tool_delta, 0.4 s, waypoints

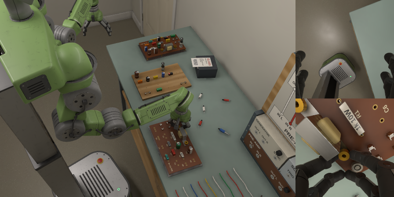R 150 1079 721, 5 99 16, -95 0 30, 15, tips 18 -16 146, 18 15 146, -18 7 144, -18 -7 144. L -303 934 1271, 0 100 0, 100 0 -1, 126, tips 18 74 147, 18 -74 147, -18 -74 147, -18 74 147. Base. Camera 1124, -1 77 63, 100 1 0

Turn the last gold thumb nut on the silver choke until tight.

R506512499484500406505t500497500i500502500m500501500r500499500 L500501500 B500500500
